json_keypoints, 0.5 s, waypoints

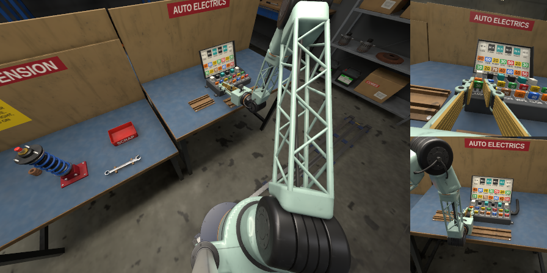R 962 -19 938, 87 46 -17, 47 -88 1, 28. Base. Camera 51 203 1585, 57 -5 -82, -9 -100 0
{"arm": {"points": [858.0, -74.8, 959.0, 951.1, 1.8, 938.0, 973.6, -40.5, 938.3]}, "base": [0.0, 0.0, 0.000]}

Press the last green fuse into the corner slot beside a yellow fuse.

{"arm": {"points": [857.8, -75.0, 952.6, 953.2, -2.8, 931.5, 971.2, -36.5, 931.8]}}
